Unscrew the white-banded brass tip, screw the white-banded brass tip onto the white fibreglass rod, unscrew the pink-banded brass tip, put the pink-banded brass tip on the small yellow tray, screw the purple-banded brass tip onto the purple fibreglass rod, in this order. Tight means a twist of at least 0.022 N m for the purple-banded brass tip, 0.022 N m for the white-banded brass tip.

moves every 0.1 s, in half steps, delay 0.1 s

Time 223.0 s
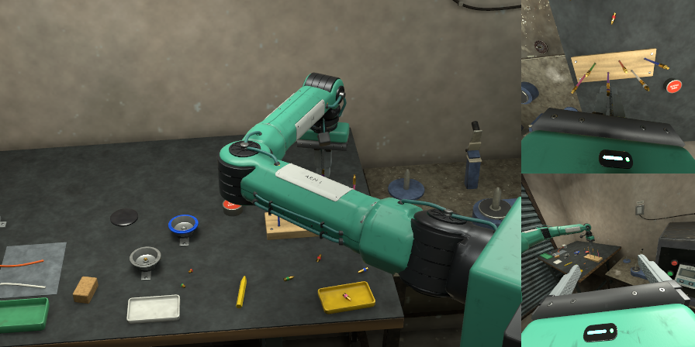C535 R687723548435507576576497565110e724800463 L526787659500600499403501523007e485725575

L501498497501450502510
L501498497501402502509
L502498499500380500500
L502496499502378499500
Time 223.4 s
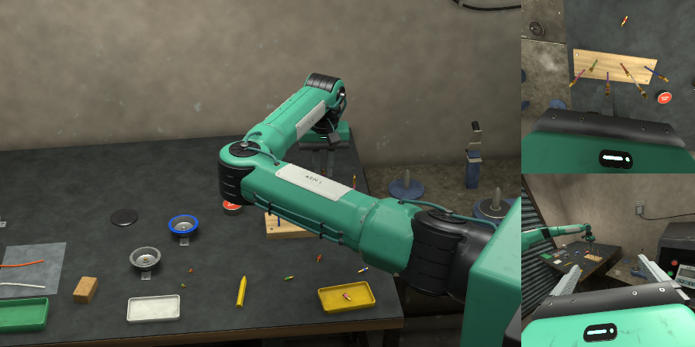C535 R687723548435508576576497565110e724800463 L526788659500600500402500479016e485725575

L501496497502378499500
L500496496500378500500
L501496497500378500500
L501498497500378500500e503496505
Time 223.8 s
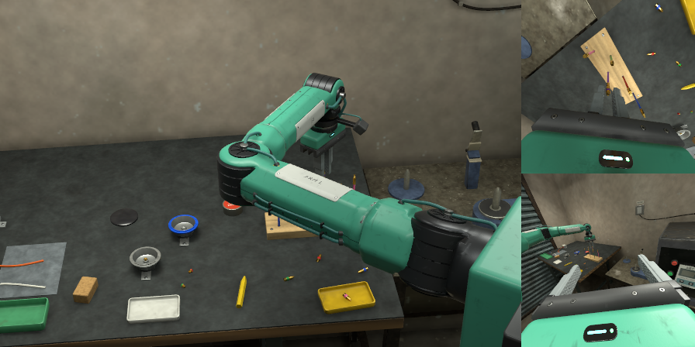C535 R687723548435507576576497565110e724800463 L526787659500600500444500417016e485725575

L501498497500378500500
L501496497502378499500
L501498497500378500500
L501496497500378500500
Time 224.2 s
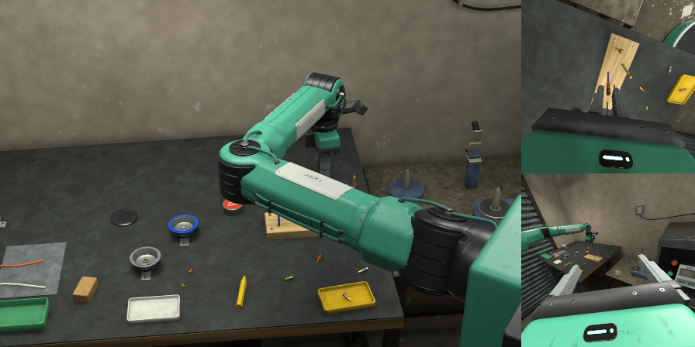C535 R687723548435508576576497565110e724800462 L526787659500600500529500404016e485725575

L501496497500378500500
L501496497501378502500
L501498497501378502500
L501498497500378500500
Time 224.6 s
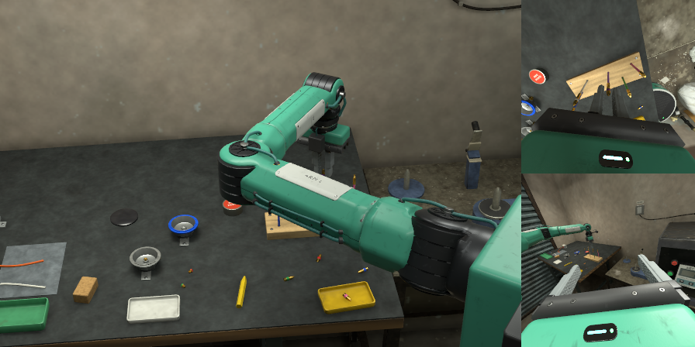C535 R687723548435508576576497565110e724800462 L526787659500600499592500462016e485725575

L501498497502378499500
L501496497502378499500
L501496497500378500500
L501498497500378500500
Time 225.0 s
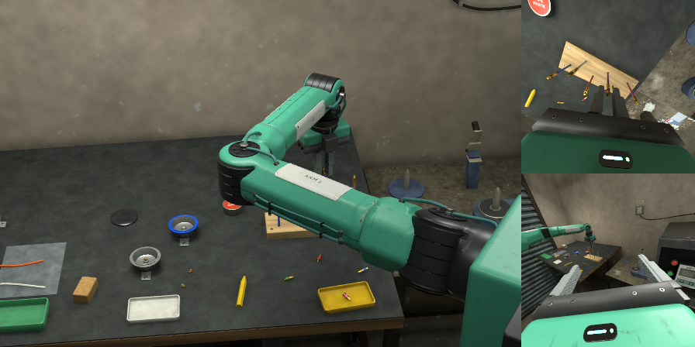C535 R687723548435508576576497565110e724800462 L526787659501600500588499547016e485725575

L501498497500378500500
L501496497500378500500
Re500500504 L501496497500378500500e503496505
L501498497500378500500
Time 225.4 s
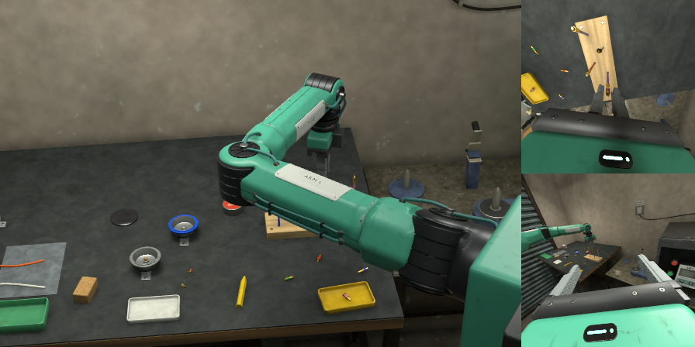C535 R687723548435508576576497565110e724800462 L526787659500600500520500598016e485725575

L501496497500378500500
L500498496500386500484
L501496497500426500500
L501496497
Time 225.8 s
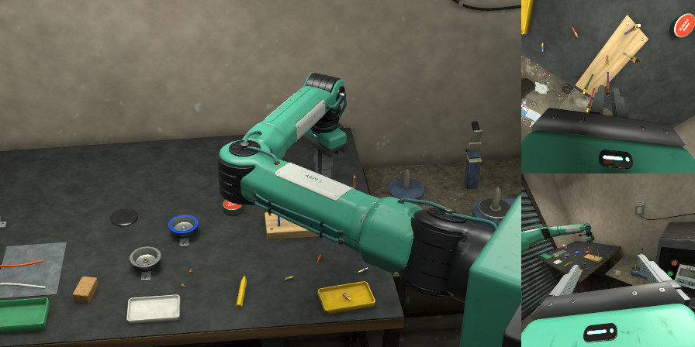C535 R687723548435508576576497565110e724800463 L526787659500600500439500579007e485725575

hold
L501496497500508500500
L501496497500548500500
L501496497500594500500
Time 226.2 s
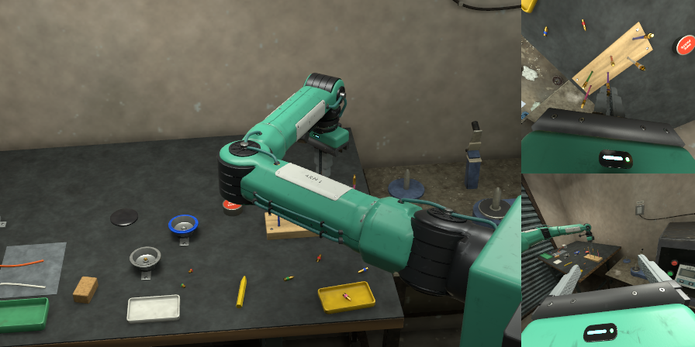C535 R687723548435508576576497565110e724800463 L526787659500600500430500572007e485725575

L501496497500618500500
L501496497500622500500
L501496497500620500500
L501496497500622500500
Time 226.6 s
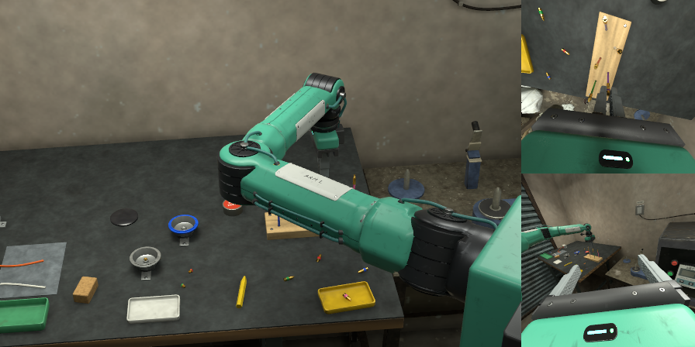C535 R687723548435508576576497565110e724800463 L526787659500600499499501600007e485725575

L501496497500622500500
L501496497500622500500
L501496497502622499500
L501496497502622499500
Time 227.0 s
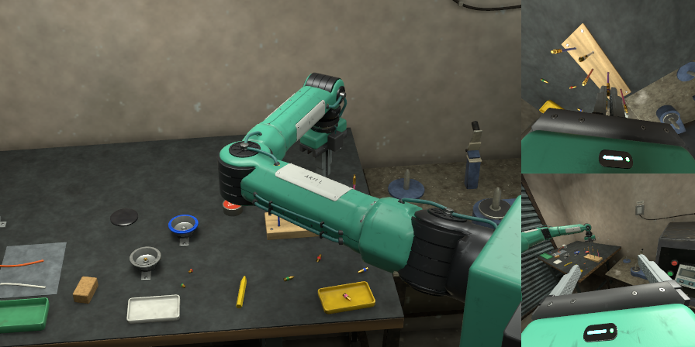C535 R687723548435508576576497565110e724800463 L526788659500600499576500565007e485725575

L501496497500622500500
L501496497500622500500
Re500500504 L501496497500622500500e502494503
L501496497500622500500
